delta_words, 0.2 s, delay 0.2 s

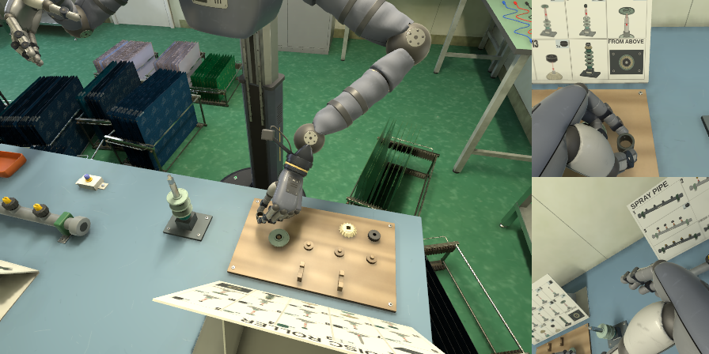R -449 241 649, 78 44 -45, -60 33 -73, 96, tips 15 -12 123, 21 106 124, 4 106 125, -13 107 122, -28 104 102. L -38 623 456, -57 82 -2, -4 0 100, 8, tips 15 -28 124, 16 -58 125, 7 -44 66, -9 -40 58, -21 -40 53. Base. Camera 676, -3 73 69, 100 4 0

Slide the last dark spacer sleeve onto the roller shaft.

R right 0 tipaway 0 L left 50 up 73 away 5 ccw 4 close 8t502481494i503518493m500499497r499498498l500498497 B500500500
